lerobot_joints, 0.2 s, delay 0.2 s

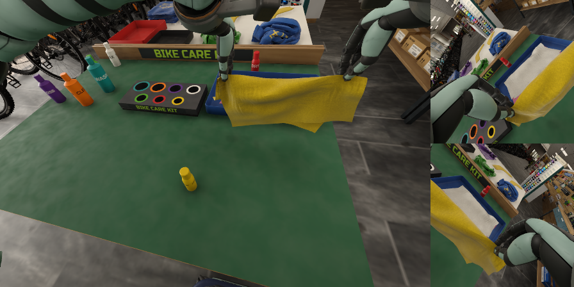R joints 140 71 -85 113 -122 98 -136, 561 -121 193, -1 0 -100, 100 -1 -1, 0, tips 15 42 101, 20 54 105, 3 51 104. L joints 126 60 -68 108 116 -112 112, 576 83 183, -1 0 -100, -100 1 1, 0, tips 14 -33 106, 20 -41 105, 6 -41 107. Torso joints 81. Base. Camera 283 22 355, 57 20 -80, 21 -97 -9
{"right_j1.pos": 139.9, "right_j2.pos": 70.7, "right_j3.pos": -85.2, "right_j4.pos": 113.3, "right_j5.pos": -122.0, "right_j6.pos": 98.2, "right_j7.pos": -135.5, "right_grip.pos": 0, "right_thumb_x.pos": 14.9, "right_thumb_y.pos": 42.0, "right_thumb_z.pos": 100.8, "right_index_x.pos": 19.6, "right_index_y.pos": 54.3, "right_index_z.pos": 105.1, "right_middle_x.pos": 2.9, "right_middle_y.pos": 50.9, "right_middle_z.pos": 104.4, "left_j1.pos": 126.1, "left_j2.pos": 60.4, "left_j3.pos": -68.5, "left_j4.pos": 108.3, "left_j5.pos": 115.9, "left_j6.pos": -111.9, "left_j7.pos": 112.0, "left_grip.pos": 0, "left_thumb_x.pos": 14.1, "left_thumb_y.pos": -32.6, "left_thumb_z.pos": 105.6, "left_index_x.pos": 20.1, "left_index_y.pos": -41.3, "left_index_z.pos": 105.3, "left_middle_x.pos": 6.1, "left_middle_y.pos": -40.7, "left_middle_z.pos": 106.5, "t1.pos": 81.1, "forward.pos": 0.0, "left.pos": 0.0, "turn_left.pos": 0.0}

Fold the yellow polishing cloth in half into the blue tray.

{"right_j1.pos": 138.8, "right_j2.pos": 69.8, "right_j3.pos": -85.6, "right_j4.pos": 111.6, "right_j5.pos": -122.1, "right_j6.pos": 97.2, "right_j7.pos": -136.1, "right_grip.pos": 0, "right_thumb_x.pos": 16.8, "right_thumb_y.pos": 61.2, "right_thumb_z.pos": 89.5, "right_index_x.pos": 17.0, "right_index_y.pos": 36.0, "right_index_z.pos": 97.7, "right_middle_x.pos": 3.4, "right_middle_y.pos": 42.1, "right_middle_z.pos": 100.2, "left_j1.pos": 124.8, "left_j2.pos": 59.7, "left_j3.pos": -68.3, "left_j4.pos": 106.5, "left_j5.pos": 114.6, "left_j6.pos": -111.2, "left_j7.pos": 110.2, "left_grip.pos": 0, "left_thumb_x.pos": 14.8, "left_thumb_y.pos": -55.9, "left_thumb_z.pos": 95.3, "left_index_x.pos": 15.6, "left_index_y.pos": -27.6, "left_index_z.pos": 98.7, "left_middle_x.pos": 4.1, "left_middle_y.pos": -31.3, "left_middle_z.pos": 101.2, "t1.pos": 81.3, "forward.pos": -53.7, "left.pos": -9.3, "turn_left.pos": -0.1}
